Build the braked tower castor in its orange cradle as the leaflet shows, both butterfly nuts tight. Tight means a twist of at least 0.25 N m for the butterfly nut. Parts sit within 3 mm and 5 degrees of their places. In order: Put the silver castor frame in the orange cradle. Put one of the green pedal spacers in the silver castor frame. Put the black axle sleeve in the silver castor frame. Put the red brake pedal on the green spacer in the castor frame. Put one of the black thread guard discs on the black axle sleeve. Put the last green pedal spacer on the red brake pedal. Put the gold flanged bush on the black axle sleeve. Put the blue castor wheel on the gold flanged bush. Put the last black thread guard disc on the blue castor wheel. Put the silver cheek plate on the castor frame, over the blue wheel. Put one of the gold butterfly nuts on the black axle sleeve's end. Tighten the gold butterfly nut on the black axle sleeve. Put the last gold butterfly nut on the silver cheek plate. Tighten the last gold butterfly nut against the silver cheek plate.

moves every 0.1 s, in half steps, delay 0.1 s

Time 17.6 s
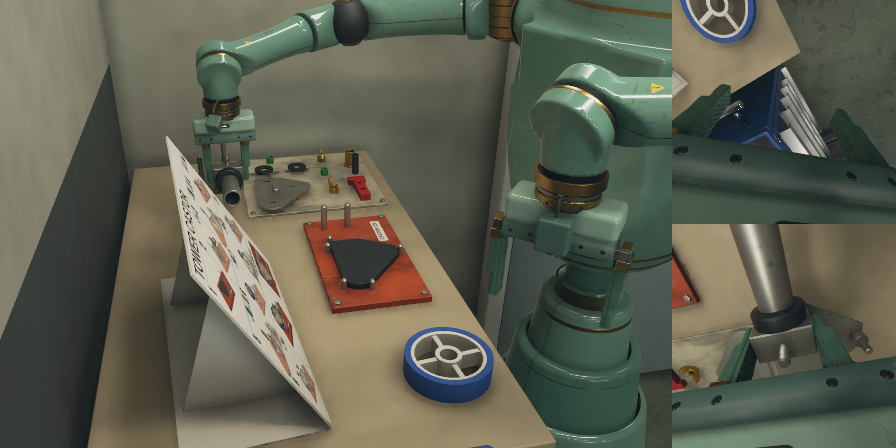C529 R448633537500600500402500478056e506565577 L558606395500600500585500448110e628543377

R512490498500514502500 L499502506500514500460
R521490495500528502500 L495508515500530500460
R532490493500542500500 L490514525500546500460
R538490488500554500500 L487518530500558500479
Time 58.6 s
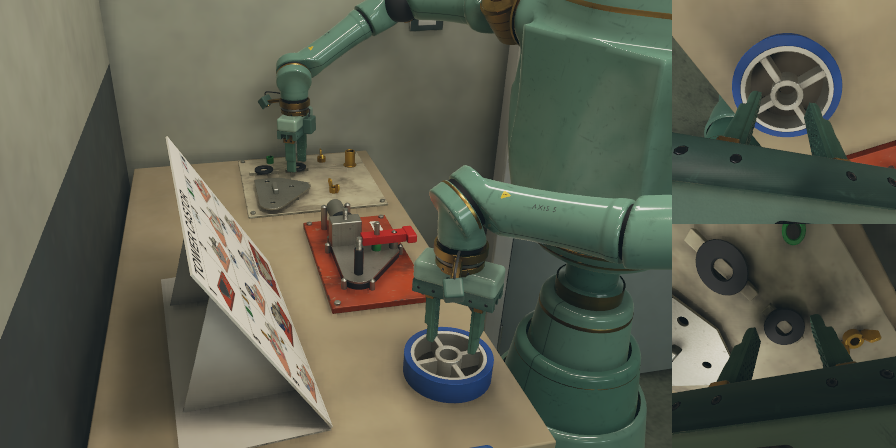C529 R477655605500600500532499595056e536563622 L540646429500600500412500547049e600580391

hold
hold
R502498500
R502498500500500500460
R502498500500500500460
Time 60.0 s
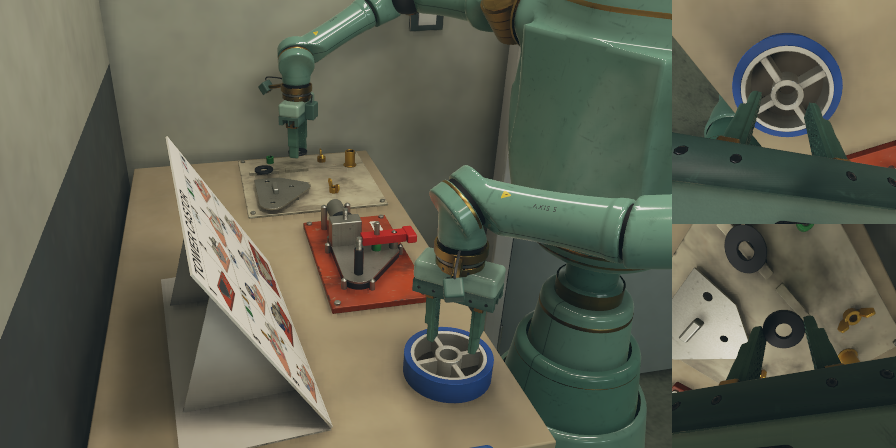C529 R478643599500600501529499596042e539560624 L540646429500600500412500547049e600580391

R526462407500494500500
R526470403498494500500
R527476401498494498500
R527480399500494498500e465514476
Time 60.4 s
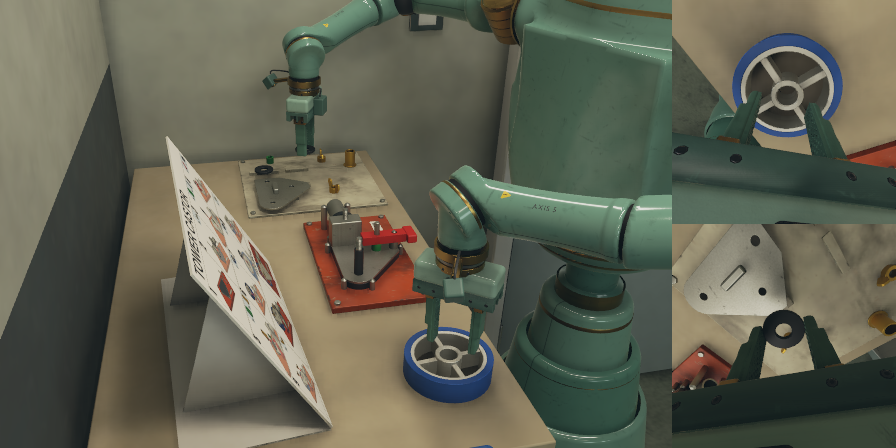C529 R484635579500600501525499597042e538560624 L540646429500600500412500547049e600580391

R527484397500494500500
R527486397498494500500
R529492399498494498500
R527490397500494500500
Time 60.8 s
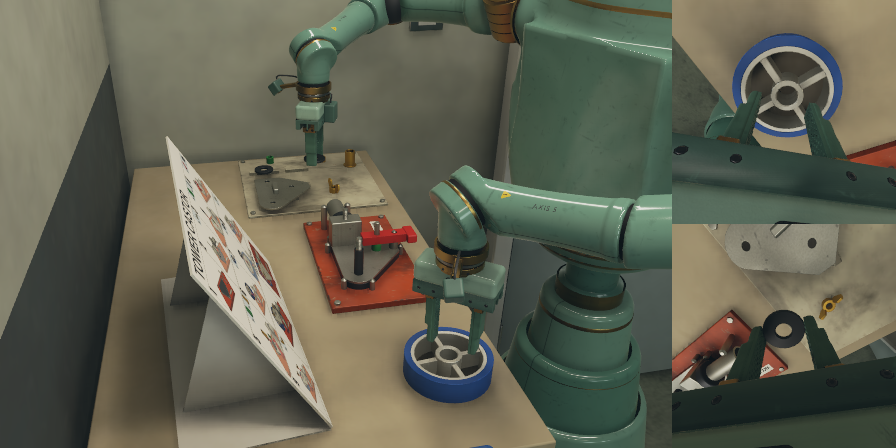C529 R490632557500600500521499598042e530563617 L540646429500600500412500547049e600580391

R527492397500494500500
R529494397498494500500
R529494399498494500500
R529494397500494500500
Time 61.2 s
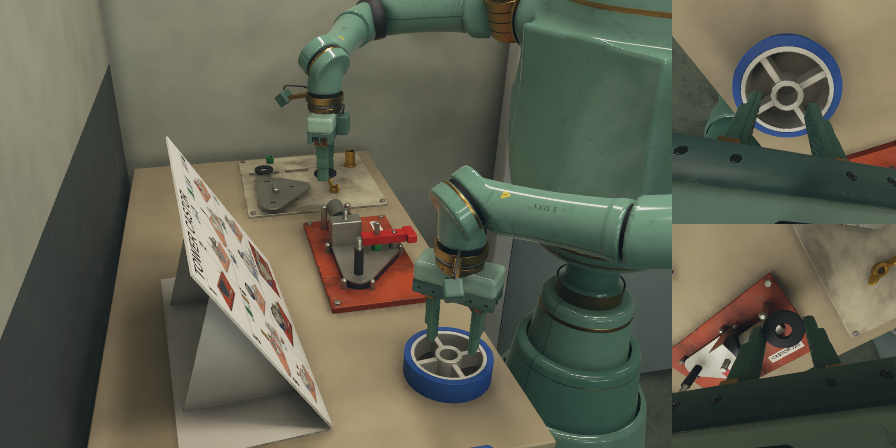C529 R496631535501600500517500599042e520569605 L540646429500600500412500547049e600580391

R527498397500494500500
R527500397498494500500
R527498397498494500500
R529498397500494500500
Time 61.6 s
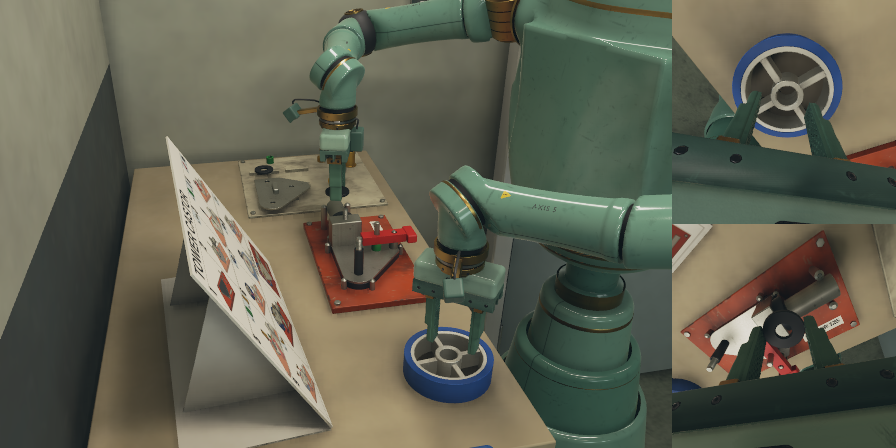C529 R501631514501600500512500599042e511574587 L540646429500600500412500547049e600580391

R529500399500494502500
R526502403498494502500
R524504417498494500500
R519506432
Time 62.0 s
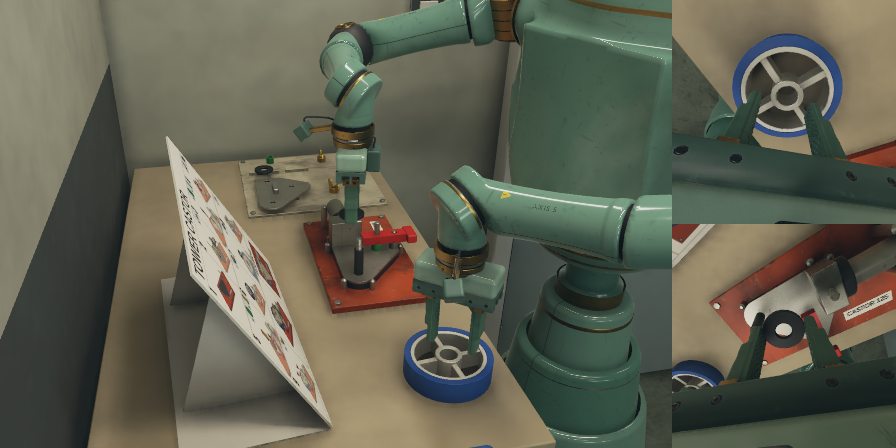C529 R507631493501600501508499600042e507576567 L540646429500600500412500547049e600580391

R514510454
R508514477498498500500
R503514492
R500508498
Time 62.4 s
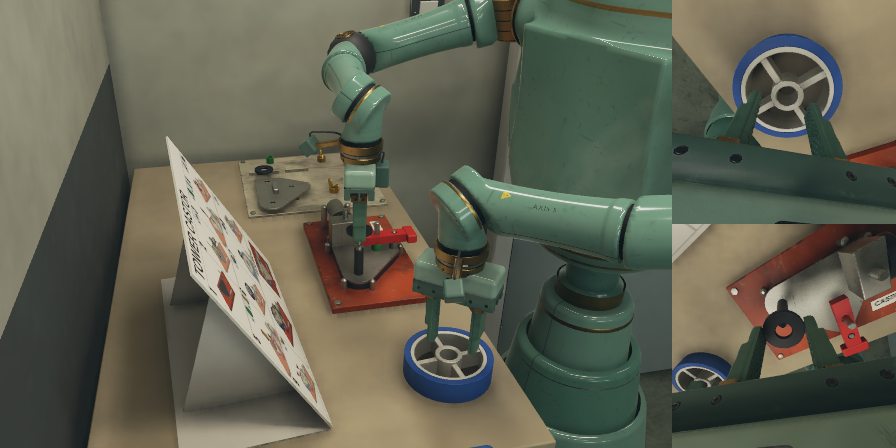C529 R510634484501600500506500600042e507578556 L540646429500600500412500547049e600580391

hold
hold
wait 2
R502502502502500502500
R502506500
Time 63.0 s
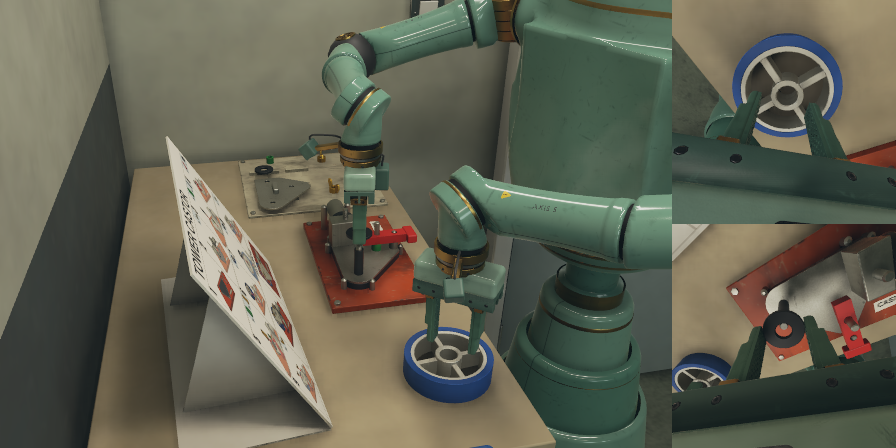C529 R510634484501600500506500600042e507579556 L540646429500600500412500547049e600580391

R502520500
R500532500500498500500
R500530500500490500500
R500520500500482500500
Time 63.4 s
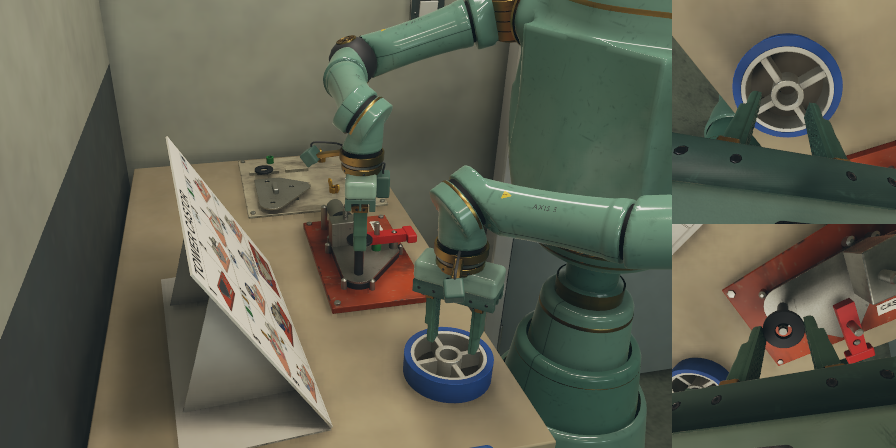C529 R510639484500600501506499600042e508581555 L540646429500600500412500547049e600580391

R502514500500478500500
R502512500500478500500
R500508500500486500500
hold
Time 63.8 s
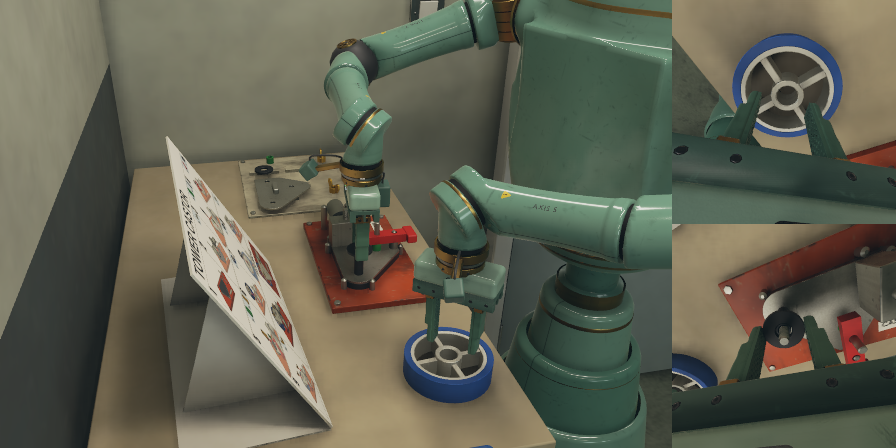C529 R510642484501600501491499600042e508582555 L540646429500600500412500547049e600580391

hold
hold
R502512502
R500526502
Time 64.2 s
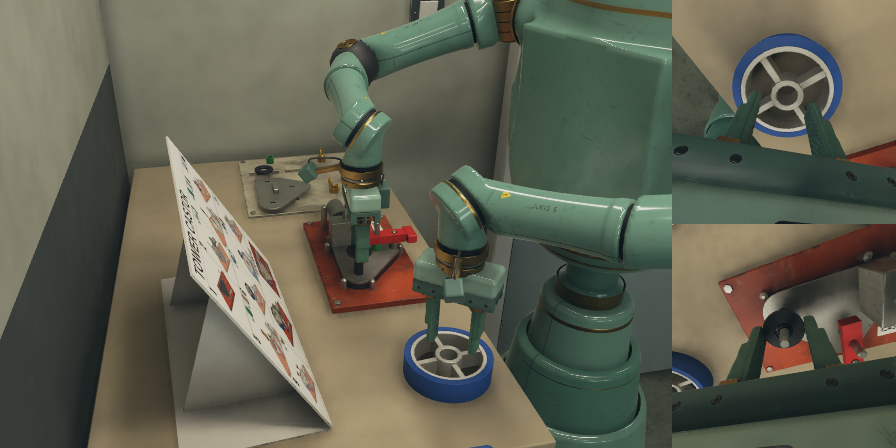C529 R510643484500600501489499599042e508582555 L540646429500600500412500547049e600580391

R500534500
R500534500
R502530500
R502524500
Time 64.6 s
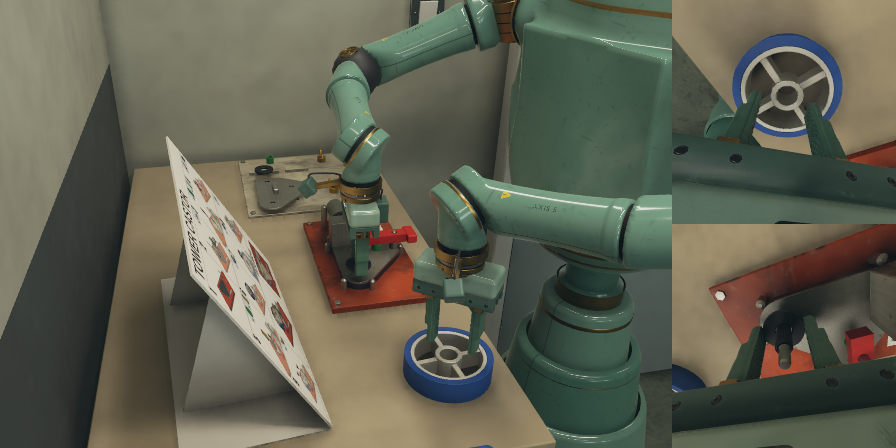C529 R510650484501600501489499599042e509585555 L540646429500600500412500547049e600580391

R502516500
R500508500
hold
hold
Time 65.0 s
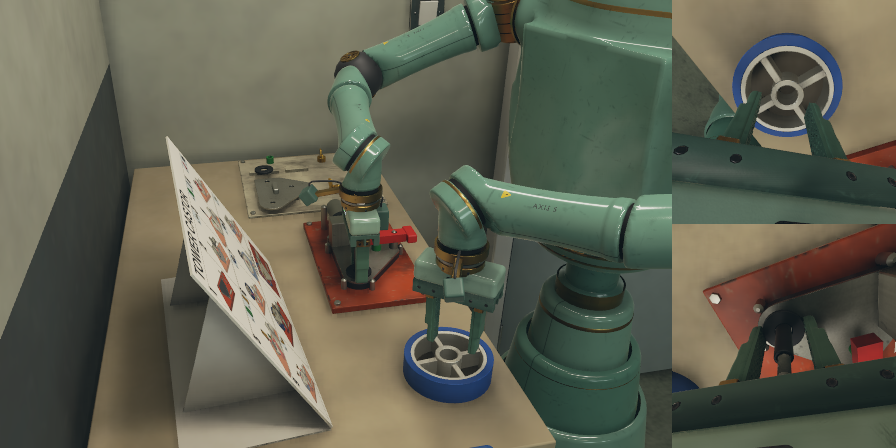C529 R510653484501600500489500599042e510587555 L540646429500600500412500547049e600580391

R500504500500500500514
R500504500500500500512
hold
hold
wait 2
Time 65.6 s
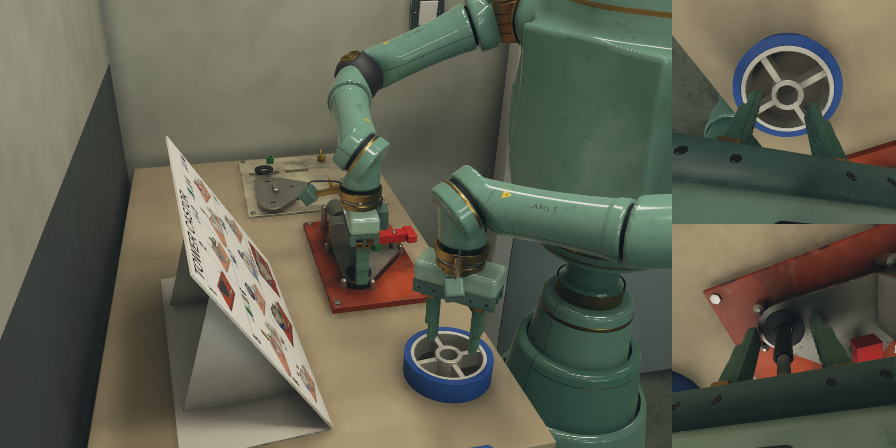C529 R510653484501600500489500599054e510587555 L540646429500600500412500547049e600580391

R502492500
R502474500
R500448500
R502424502
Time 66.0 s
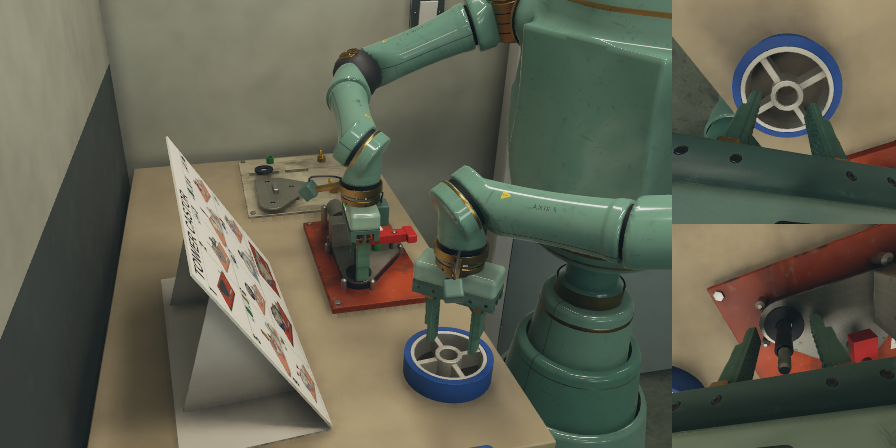C529 R510649484501600500489500599054e510586555 L540646429500600500412500547049e600580391

R497416516502494500500
R487422540502484500500
R477442565500476500500
R469460586500472498500
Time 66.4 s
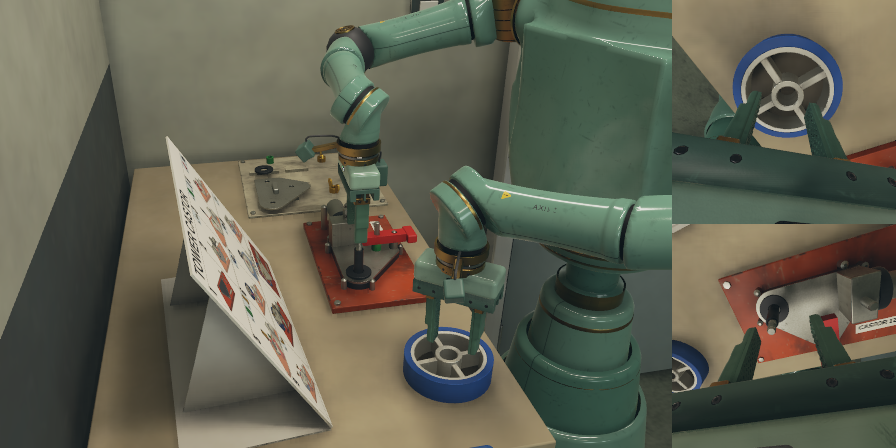C529 R508633489500600501481499598054e506576559 L540646429500600500412500547049e600580391

R466476596500472498500
R464484597500472500500
R464488597502472500500
R465490598502470498500
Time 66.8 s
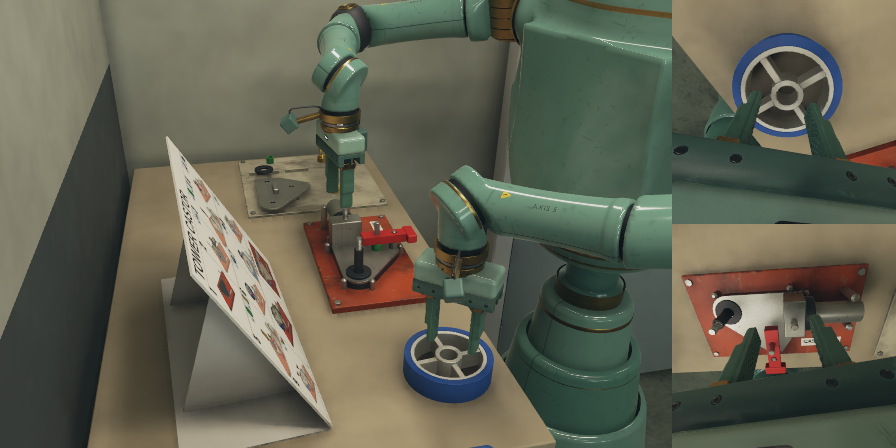C529 R500628509500600500461500592054e507570578 L540646429500600500412500547049e600580391

R465492598500470498500
R465494600500472500500
R465496600502472500500
R465498598502472500500
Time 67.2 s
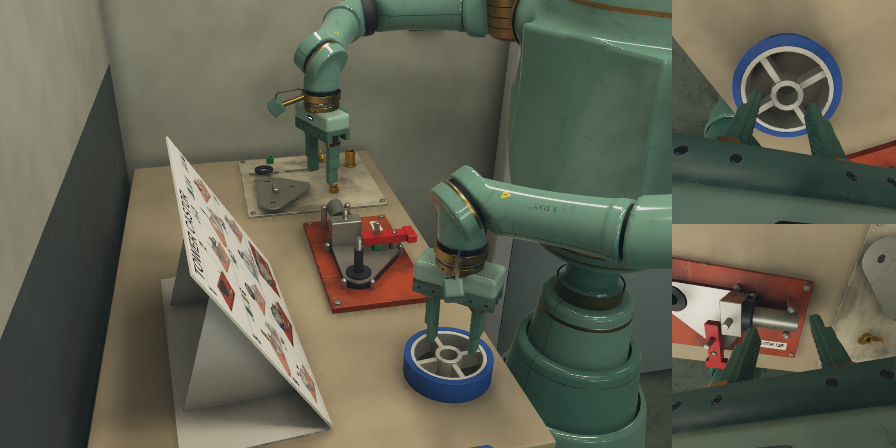C529 R493627530500600500442500582054e514565596 L540646429500600500412500547049e600580391

R466500596500470500500
R464500597500470500500
R464500597500472500500
R465502598502472500500
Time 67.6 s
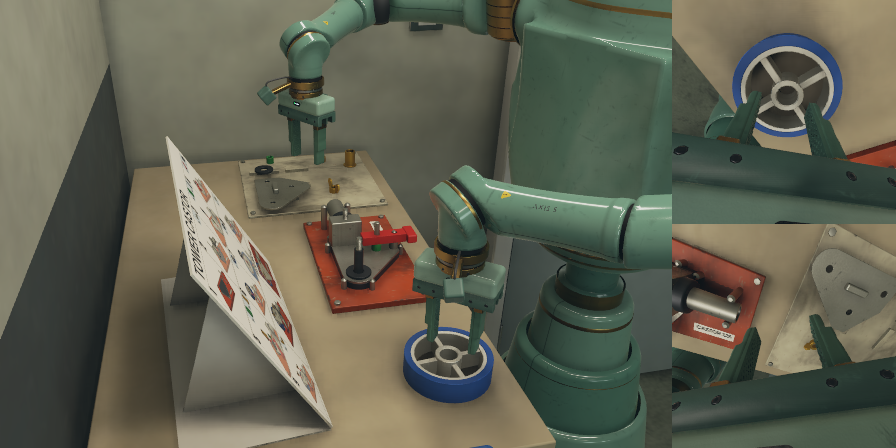C529 R485627551500600500426500567054e522562609 L540646429500600500412500547049e600580391

R466504596502472500500
R465506598500470500500
R465508598500470500500
R465510598502472500500
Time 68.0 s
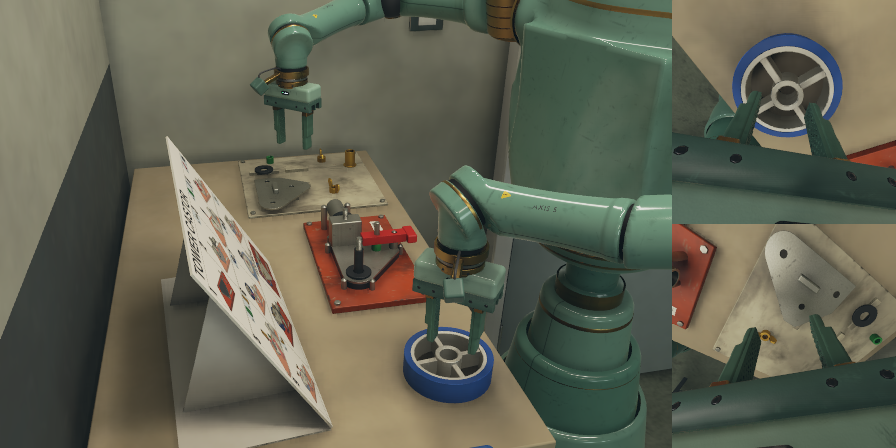C529 R477628571501600500413501550054e530560617 L540646429500600500412500547049e600580391

R466512596502472500500
R464516597500470500500
R464520593500470500500
R466524594500470500500
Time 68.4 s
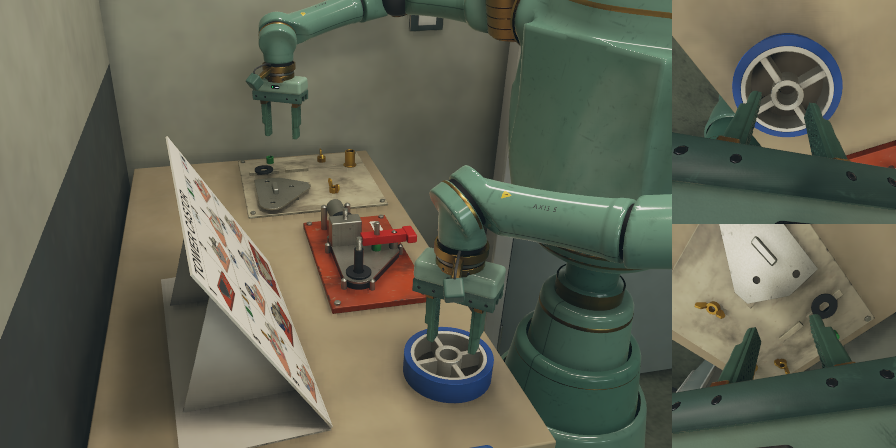C529 R469631592501600500405501531054e533560620 L540646429500600500412500547049e600580391

R466530592502470502500
R469540586502472502500
R474548573500474500500
R479554553500476500500
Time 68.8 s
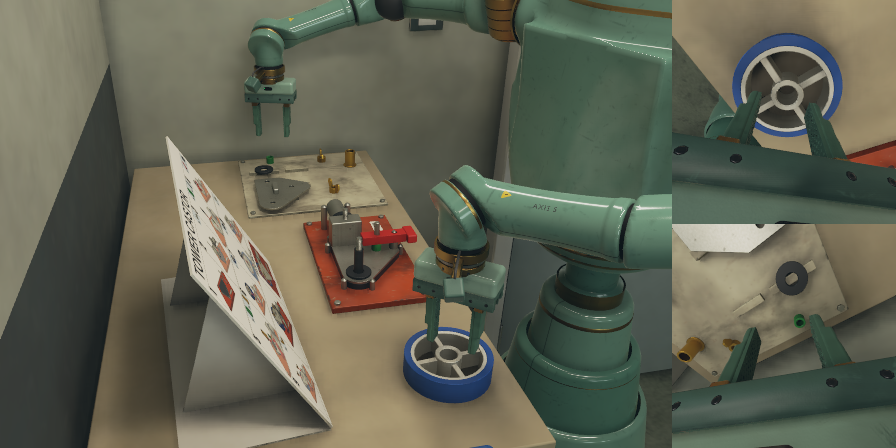C529 R462639611501600500400501510054e531562618 L540646429500600500412500547049e600580391

R487550532502482502500
R493542515502488502500
R499528504
R500512498500498500500
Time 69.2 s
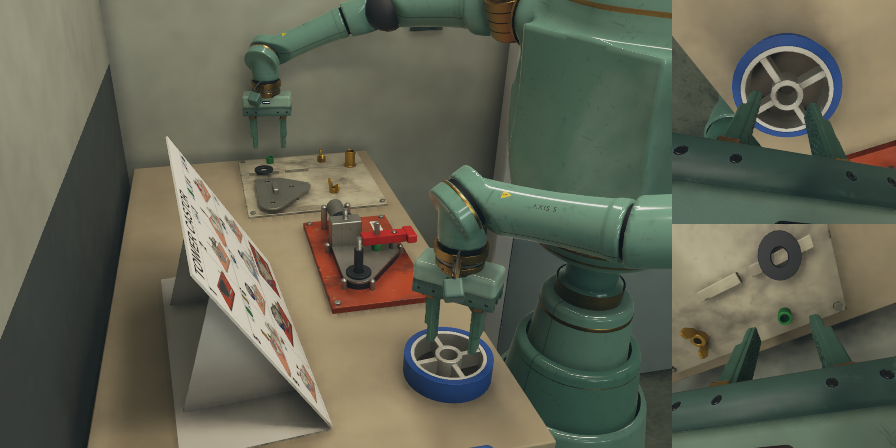C529 R460649617500600500400500498054e527567613 L540646429500600500412500547049e600580391

hold
hold
hold
R500520502502500500479
R500538502
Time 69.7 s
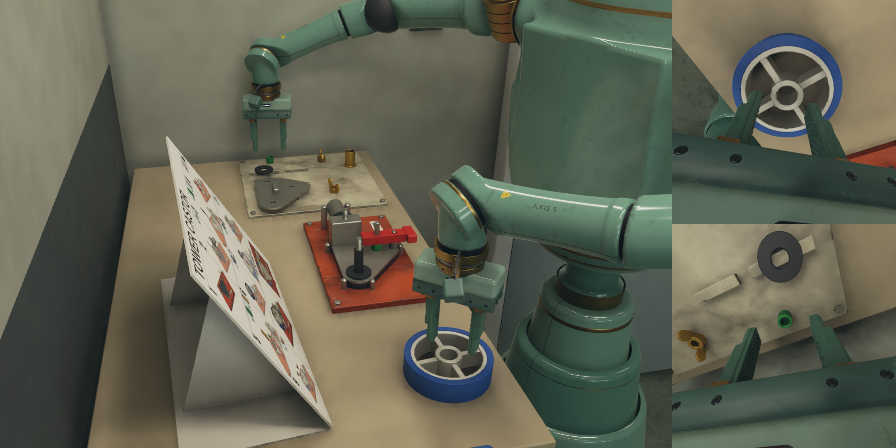C529 R460649617501600500400501498054e526567613 L540646429500600500412500547049e600580391

R500542500
R500530500500500502500
R500516500
hold
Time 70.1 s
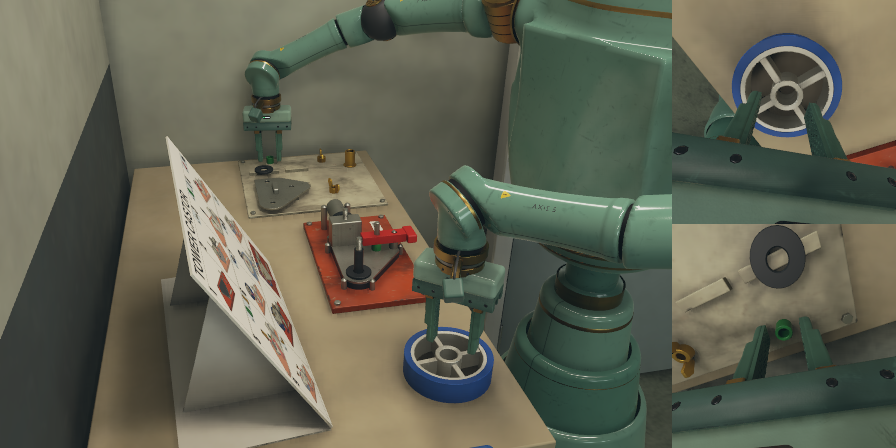C529 R460657617500600501400500498033e524571610 L540646429500600500412500547049e600580391

hold
hold
R502498500500500500466
hold
hold
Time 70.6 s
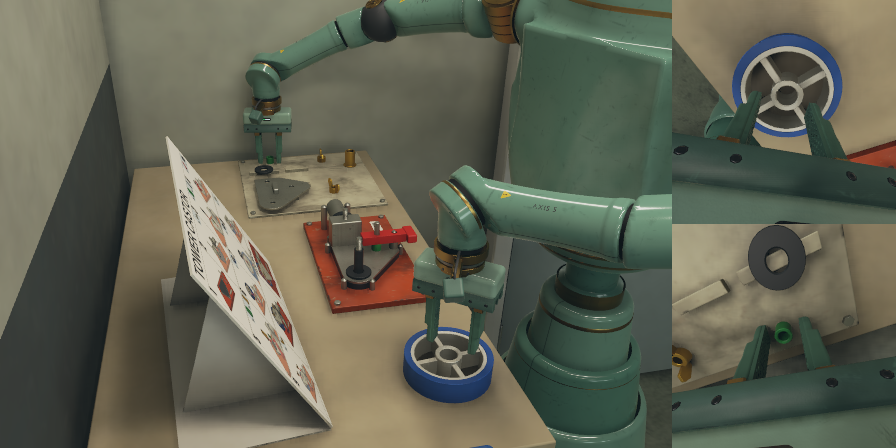C529 R460658617500600501400500498019e524571610 L540646429500600500412500547049e600580391

hold
R500488500
R500470500500504500500
R508450489500510500500
